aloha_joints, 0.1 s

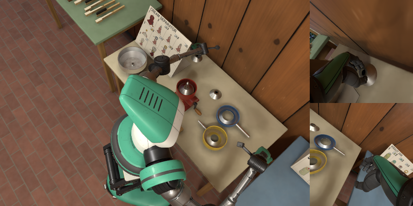R joints 52 42 -19 113 56 -95 13, 527 -209 273, -1 1 -100, 92 40 -1, 44, tips 15 17 125, 21 76 125, 4 76 126, -12 76 122, -27 79 109. L joints 61 48 -46 43 27 -70 78, 569 626 36, 0 -1 -100, -13 -99 1, 29, tips 15 -24 124, 21 -68 126, 4 -69 126, -12 -68 122, -28 -72 109. Torso joints 214. Base. Camera -40 -387 1502, 13 43 -89, 97 -26 1
[1.064, 0.845, -0.800, 0.744, 0.479, -1.228, 1.367, 0.30, 0.015, -0.024, 0.124, 0.021, -0.068, 0.126, 0.004, -0.069, 0.126, -0.012, -0.068, 0.122, -0.028, -0.072, 0.109, 0.899, 0.741, -0.335, 1.979, 0.985, -1.658, 0.225, 0.46, 0.015, 0.017, 0.125, 0.021, 0.076, 0.125, 0.004, 0.076, 0.126, -0.012, 0.076, 0.122, -0.027, 0.079, 0.109, 0.214, 0.000, 0.000, 0.000]

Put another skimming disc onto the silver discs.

[1.061, 0.841, -0.801, 0.738, 0.476, -1.221, 1.370, 0.13, 0.015, -0.029, 0.124, 0.021, -0.063, 0.126, 0.004, -0.066, 0.125, -0.012, -0.063, 0.122, -0.028, -0.065, 0.109, 0.901, 0.740, -0.337, 1.977, 0.984, -1.658, 0.225, 0.46, 0.015, 0.017, 0.125, 0.021, 0.076, 0.125, 0.004, 0.076, 0.126, -0.012, 0.076, 0.122, -0.027, 0.079, 0.109, 0.214, 0.000, 0.000, 0.000]
